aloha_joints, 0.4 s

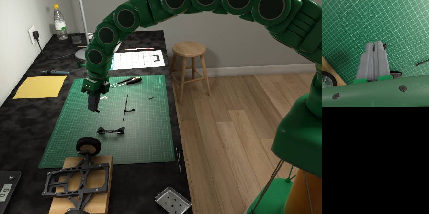R joints -58 20 17 12 -11 19 -169, 709 499 852, 15 22 -96, 34 -93 -16, 2. Camera -42 941 1431, 56 -60 -58, -74 -67 -2
[-1.016, 0.347, 0.302, 0.201, -0.192, 0.327, -2.946, 0.02]

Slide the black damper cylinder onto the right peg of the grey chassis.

[-1.097, 0.267, 0.401, 0.309, -0.454, 0.158, -2.974, 0.00]
